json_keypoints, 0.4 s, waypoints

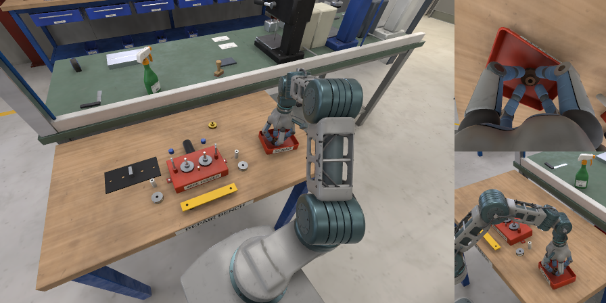R 453 -374 33, -1 0 -100, 50 87 0, 35, tips 0 -27 158, 27 0 157, 0 27 157, -27 0 157. Base. Camera 7 126 688, 56 -31 -76, -48 -88 0
{"arm": {"points": [454.1, -374.0, 152.6, 439.6, -398.0, 32.6, 467.3, -350.2, 32.5], "thumb": [0.0, -27.5, 157.5], "index": [27.1, 0.0, 157.3], "middle": [0.0, 26.8, 157.3], "ring": [-27.2, 0.0, 157.4]}, "base": [0.0, 0.0, 0.000]}

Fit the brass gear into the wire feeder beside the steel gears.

{"arm": {"points": [454.1, -374.1, 154.9, 439.7, -398.0, 35.0, 467.2, -350.5, 34.8], "thumb": [0.0, -26.9, 157.3], "index": [26.4, 0.0, 157.2], "middle": [0.0, 27.0, 157.0], "ring": [-26.5, 0.0, 157.4]}, "base": [0.1, 0.0, 0.000]}
